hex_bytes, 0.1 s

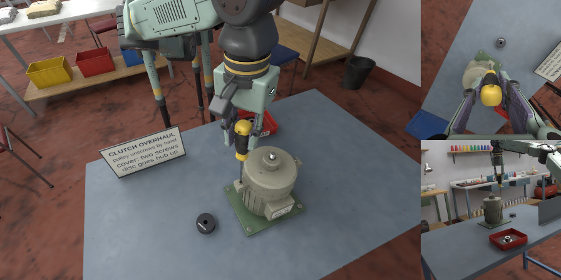R 40 301 277, 0 100 0, -83 0 56, 31. Base. Camera 628, -6 74 67, 100 8 0

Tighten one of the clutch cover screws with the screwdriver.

800800800800800800D19800800800
